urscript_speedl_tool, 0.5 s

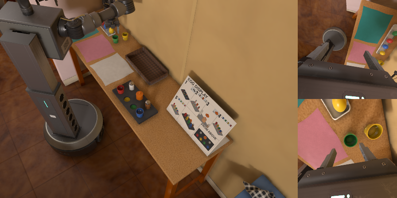R -279 1381 1635, 0 100 0, 95 0 30, 72. L -721 1136 1626, 0 100 0, 83 0 56, 110. Camera 1486, 1 82 58, 100 -1 0

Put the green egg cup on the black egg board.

speedl(in_tool([0.007, 0.015, 0.034, 0.00, 0.00, 0.33]), a=5) # right
rq_move(94) # right
speedl(in_tool([0.000, -0.001, 0.000, 0.00, 0.00, 0.00]), a=5) # left
rq_move(0) # left
